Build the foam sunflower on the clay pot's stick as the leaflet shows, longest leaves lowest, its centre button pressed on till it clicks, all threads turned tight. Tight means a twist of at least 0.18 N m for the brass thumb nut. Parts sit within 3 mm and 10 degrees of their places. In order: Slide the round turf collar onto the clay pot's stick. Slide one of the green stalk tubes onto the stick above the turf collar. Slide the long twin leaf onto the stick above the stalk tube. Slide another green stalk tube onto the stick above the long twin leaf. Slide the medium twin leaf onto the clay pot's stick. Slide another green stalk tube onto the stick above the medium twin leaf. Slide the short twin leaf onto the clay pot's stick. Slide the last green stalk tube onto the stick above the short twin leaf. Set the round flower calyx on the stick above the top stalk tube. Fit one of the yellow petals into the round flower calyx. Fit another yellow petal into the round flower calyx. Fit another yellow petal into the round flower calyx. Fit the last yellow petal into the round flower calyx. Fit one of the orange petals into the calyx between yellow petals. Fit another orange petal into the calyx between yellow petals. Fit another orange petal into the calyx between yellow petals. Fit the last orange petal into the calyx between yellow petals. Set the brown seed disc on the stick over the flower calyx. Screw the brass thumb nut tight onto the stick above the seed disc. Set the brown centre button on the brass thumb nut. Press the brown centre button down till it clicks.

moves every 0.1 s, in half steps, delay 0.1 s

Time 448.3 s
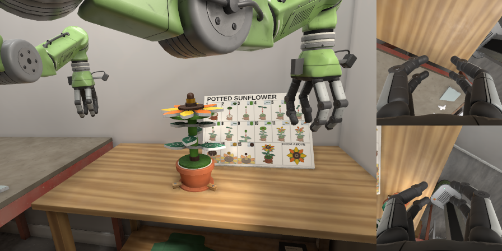C515 R563533371500600500521500402044t518470646i518530647m482530646r482470646e502484326 L401534457500600500521500402043t519530646i518470647m482470646r482530646e397490382

hold
hold
R499498498
R497496502t500503500i500497500m500498500r500503500
R484492512t500502500
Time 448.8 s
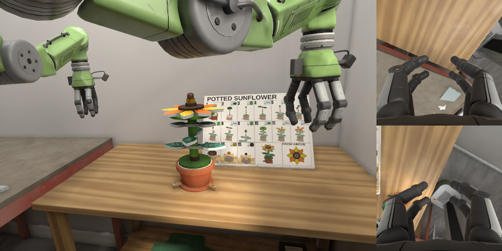C515 R562533371500600500521500402044t518470646i518530647m482530646r482470646e502484326 L401534457500600500521500402043t519530646i518470647m482470646r482530646e397490382

R468486524t500505499i500492498m500492499r500508498
R445476541t500502500i500498500m500497500r500502500
R428468556t500503499i500496499m500496499r500504499
R416466566t500500501i500502501m500501501r500498501
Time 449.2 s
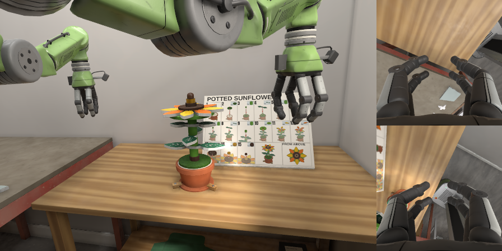C515 R555529378500600500521500402034t518474646i518525646m482525646r482476646e500484326 L401534457500600500521500402043t519530646i518470647m482470646r482530646e397490382

R413464570
R412464571
R412464571
R412462571
